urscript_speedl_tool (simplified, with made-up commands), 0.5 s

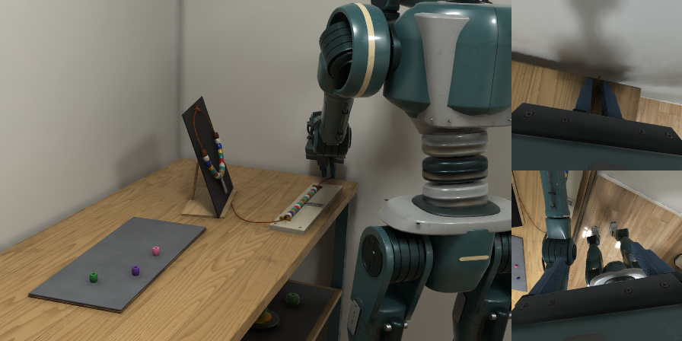R 299 240 1621, 0 100 0, 97 0 24, 110. L 238 580 1968, 18 85 50, 94 0 -35, 16. Base. Camera 601, 1 28 96, 100 -4 0

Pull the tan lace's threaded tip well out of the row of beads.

right: speedl(in_tool([0.000, 0.000, 0.000, 0.00, 0.00, 0.00]), a=5)
right: rq_move(0)
left: speedl(in_tool([0.069, -0.001, -0.117, 0.00, 0.00, 0.00]), a=5)
left: rq_move(106)
set_base([0.000, 0.000, 0.000])
